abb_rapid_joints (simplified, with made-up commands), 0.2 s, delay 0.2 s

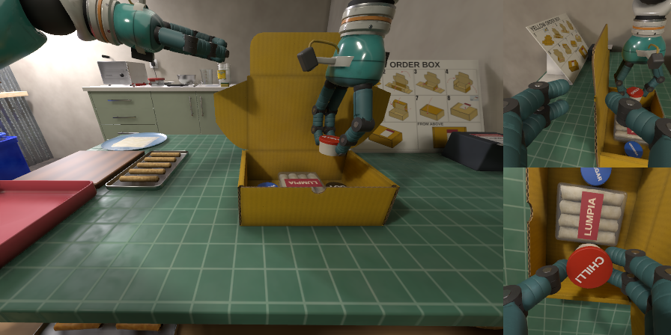R joints 91 56 -62 100 87 -90 53, 506 -139 121, 2 6 -100, 98 18 3, 30, tips 0 -24 145, 12 25 146, -12 23 146. L joints 59 41 -12 93 103 -61 37, 582 59 259, 23 -95 -21, -97 -21 -13, 35, tips 0 27 145, 12 -25 146, -12 -26 146. Torso joints 433. Base. Head 0 26. Camera 195 0 221, 90 0 -43, 0 -100 0
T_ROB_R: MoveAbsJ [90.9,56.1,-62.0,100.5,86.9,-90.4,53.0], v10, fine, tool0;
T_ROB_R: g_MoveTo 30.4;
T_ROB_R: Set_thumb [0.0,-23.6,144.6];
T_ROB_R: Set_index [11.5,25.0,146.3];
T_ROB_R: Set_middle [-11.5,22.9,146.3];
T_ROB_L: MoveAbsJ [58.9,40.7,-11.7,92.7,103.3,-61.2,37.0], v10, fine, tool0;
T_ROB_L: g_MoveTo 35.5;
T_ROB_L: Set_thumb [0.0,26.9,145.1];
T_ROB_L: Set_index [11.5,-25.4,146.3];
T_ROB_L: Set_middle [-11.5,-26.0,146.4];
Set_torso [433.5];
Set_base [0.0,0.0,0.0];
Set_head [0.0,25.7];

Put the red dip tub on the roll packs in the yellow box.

T_ROB_R: MoveAbsJ [94.0,48.4,-64.9,96.6,85.1,-92.9,57.1], v200, fine, tool0;
T_ROB_R: g_MoveTo 15.8;
T_ROB_R: Set_thumb [0.0,-11.0,140.6];
T_ROB_R: Set_index [11.5,13.3,143.3];
T_ROB_R: Set_middle [-11.5,12.5,143.3];
T_ROB_L: MoveAbsJ [59.0,40.8,-11.7,92.8,103.2,-61.2,37.2], v10, fine, tool0;
T_ROB_L: g_MoveTo 36.1;
T_ROB_L: Set_thumb [0.0,27.2,145.2];
T_ROB_L: Set_index [11.5,-25.6,146.3];
T_ROB_L: Set_middle [-11.5,-26.4,146.5];
Set_head [0.1,25.7];
